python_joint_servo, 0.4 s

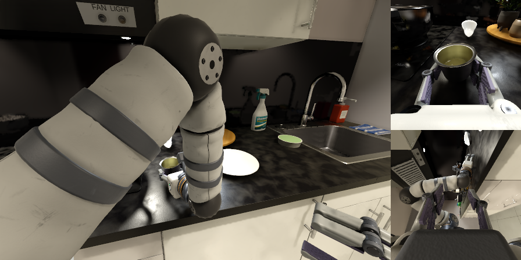R joints 89 64 90 133 4 -15 -12, 299 0 130, 11 99 0, 0 0 -100, 54. L joints 143 -8 2 127 -106 -67 -8, 391 388 32, 42 86 -28, 90 -44 -1, 57. Torso joints 443. Camera 76 55 345, 76 55 -34, 59 -81 0
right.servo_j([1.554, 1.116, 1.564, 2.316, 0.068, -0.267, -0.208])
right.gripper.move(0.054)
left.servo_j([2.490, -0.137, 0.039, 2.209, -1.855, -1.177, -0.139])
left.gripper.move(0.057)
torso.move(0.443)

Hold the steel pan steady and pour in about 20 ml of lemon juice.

right.servo_j([1.553, 1.115, 1.563, 2.315, 0.068, -0.267, -0.209])
left.servo_j([2.609, -0.123, 0.041, 2.219, -1.828, -1.155, -0.285])
left.gripper.move(0.048)
